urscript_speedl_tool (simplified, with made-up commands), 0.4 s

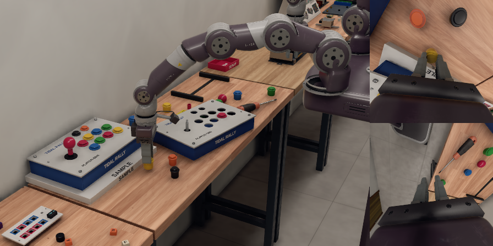R 401 666 1924, 0 100 0, -100 0 1, 20. L -125 844 1461, 0 100 0, -10 0 -99, 25. Base. Camera 893, 0 44 90, 100 1 0

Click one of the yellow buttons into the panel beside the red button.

right: speedl(in_tool([0.000, 0.000, 0.000, 0.00, 0.00, 0.00]), a=5)
right: rq_move(201)
left: speedl(in_tool([0.081, -0.061, -0.158, -0.01, 0.01, 0.33]), a=5)
left: rq_move(254)
set_base([0.000, 0.000, 0.000])
